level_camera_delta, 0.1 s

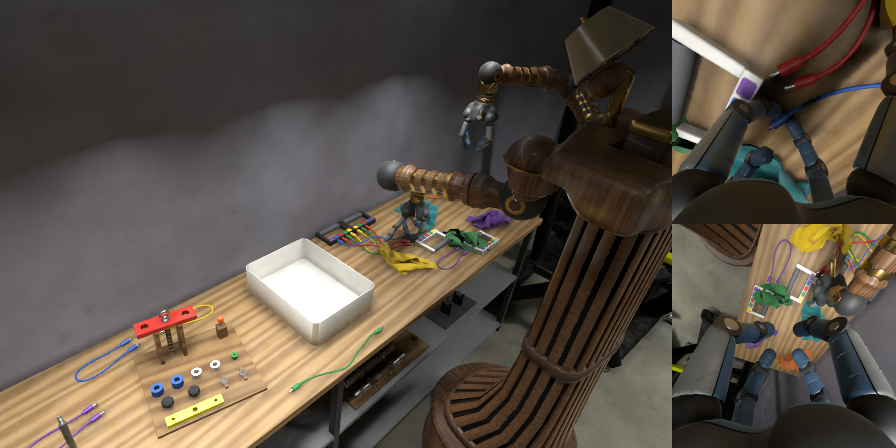R 583 684 1678, 0 100 0, -41 0 91, 44, tips 0 -32 178, 31 0 179, 0 31 178, -32 0 179. L 406 1152 1731, 0 100 1, -82 0 -57, 163, tips 0 148 155, 20 0 179, 0 -34 132, -19 1 179. Base. Camera 1170, 3 54 84, 100 -5 0

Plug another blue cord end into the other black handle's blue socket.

R500500500500500500501t500500500i500500500m500500500r500500500 L501499500500508500499t500500500i500499500m500500500r498499499 B500500500
